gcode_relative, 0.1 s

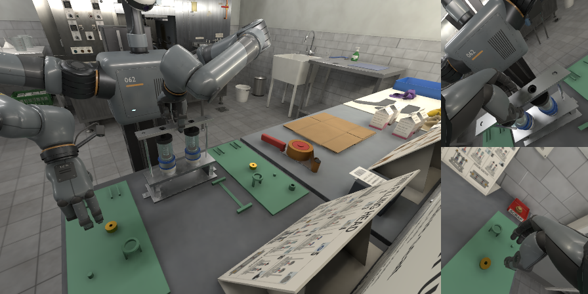R 468 -275 129, 1 0 -100, 100 0 1, 42, tips 17 18 124, 26 76 125, 6 76 125, -13 40 67. L 355 2 240, -1 2 -100, 100 -1 -1, 30, tips 17 -23 123, 26 -70 125, 6 -70 125, -14 -43 57. Base. Camera 891 -209 527, -68 49 -55, 56 83 4

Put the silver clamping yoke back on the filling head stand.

T1 G91 G1 X0.0 Y0.0 Z0.0 A0.0 B0.0 C0.0 S41.5
T2 G91 G1 X-0.2 Y0.0 Z-4.1 A0.0 B0.0 C0.0 S15.6
